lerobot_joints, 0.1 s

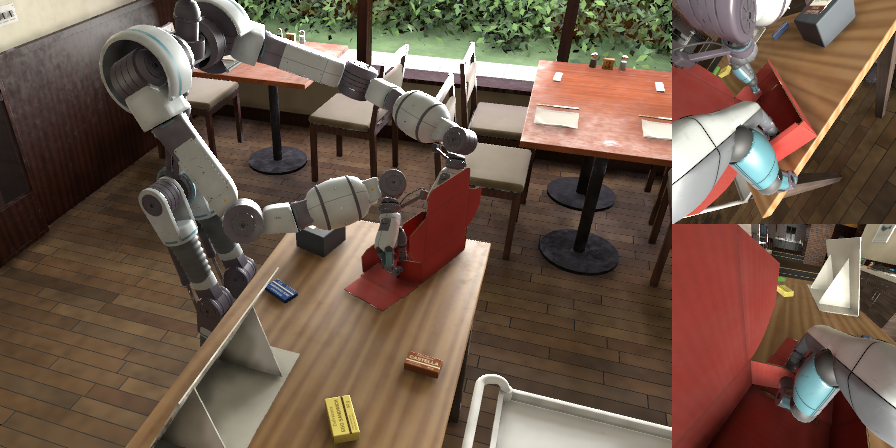R joints 42 4 -34 79 -23 -113 131, 729 -126 31, 36 -8 -93, -23 -97 0, 0, tips 26 49 132, 28 69 134, 9 56 79. L joints 76 28 -75 58 97 -69 -91, 802 142 63, 22 11 -97, 33 93 18, 31, tips 22 -27 154, 22 -101 154, 8 -54 89. Torso joints 551. Base. Camera 1056 -1508 1111, -30 78 -54, 94 35 -1
{"right_j1.pos": 41.5, "right_j2.pos": 3.6, "right_j3.pos": -34.4, "right_j4.pos": 78.6, "right_j5.pos": -22.9, "right_j6.pos": -113.0, "right_j7.pos": 130.9, "right_grip.pos": 0, "right_thumb_x.pos": 25.9, "right_thumb_y.pos": 49.5, "right_thumb_z.pos": 132.0, "right_index_x.pos": 27.5, "right_index_y.pos": 68.6, "right_index_z.pos": 134.0, "right_middle_x.pos": 8.7, "right_middle_y.pos": 55.6, "right_middle_z.pos": 78.8, "left_j1.pos": 75.7, "left_j2.pos": 27.6, "left_j3.pos": -75.2, "left_j4.pos": 58.3, "left_j5.pos": 96.7, "left_j6.pos": -69.2, "left_j7.pos": -91.3, "left_grip.pos": 26, "left_thumb_x.pos": 21.6, "left_thumb_y.pos": -26.5, "left_thumb_z.pos": 153.6, "left_index_x.pos": 22.2, "left_index_y.pos": -101.4, "left_index_z.pos": 154.2, "left_middle_x.pos": 8.3, "left_middle_y.pos": -53.9, "left_middle_z.pos": 89.0, "t1.pos": 551.0, "forward.pos": 0.0, "left.pos": 0.0, "turn_left.pos": 0.0}

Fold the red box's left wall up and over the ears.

{"right_j1.pos": 42.1, "right_j2.pos": 3.5, "right_j3.pos": -34.0, "right_j4.pos": 78.1, "right_j5.pos": -22.8, "right_j6.pos": -113.0, "right_j7.pos": 131.2, "right_grip.pos": 0, "right_thumb_x.pos": 28.7, "right_thumb_y.pos": 67.8, "right_thumb_z.pos": 121.7, "right_index_x.pos": 31.6, "right_index_y.pos": 50.9, "right_index_z.pos": 122.7, "right_middle_x.pos": 8.7, "right_middle_y.pos": 55.2, "right_middle_z.pos": 79.0, "left_j1.pos": 76.3, "left_j2.pos": 26.8, "left_j3.pos": -77.2, "left_j4.pos": 57.5, "left_j5.pos": 93.1, "left_j6.pos": -68.5, "left_j7.pos": -89.6, "left_grip.pos": 24, "left_thumb_x.pos": 21.6, "left_thumb_y.pos": -27.2, "left_thumb_z.pos": 153.6, "left_index_x.pos": 22.1, "left_index_y.pos": -96.6, "left_index_z.pos": 154.1, "left_middle_x.pos": 7.8, "left_middle_y.pos": -54.4, "left_middle_z.pos": 93.3, "t1.pos": 547.7, "forward.pos": -0.1, "left.pos": 0.1, "turn_left.pos": 0.0}
